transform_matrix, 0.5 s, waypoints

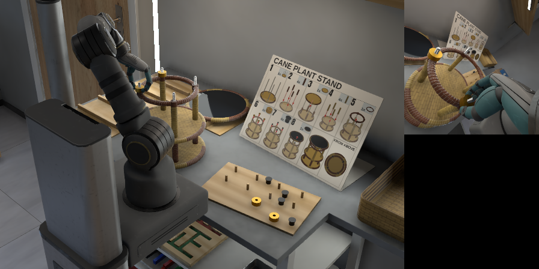R 293 292 246, 0 0 -100, 42 -91 0, 21, tips 13 20 104, 18 54 106, 3 53 105. Base. Camera -671 -830 1005, 63 56 -53, 67 -74 1
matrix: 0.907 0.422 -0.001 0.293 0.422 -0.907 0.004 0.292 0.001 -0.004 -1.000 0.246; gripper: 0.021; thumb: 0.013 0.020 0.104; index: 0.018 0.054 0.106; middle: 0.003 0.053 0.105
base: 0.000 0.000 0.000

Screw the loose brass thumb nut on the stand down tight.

matrix: 0.976 0.217 -0.007 0.291 0.217 -0.976 -0.003 0.294 -0.008 0.001 -1.000 0.244; gripper: 0.007; thumb: 0.014 0.030 0.102; index: 0.017 0.045 0.103; middle: 0.003 0.050 0.103
base: 0.000 -0.001 0.000
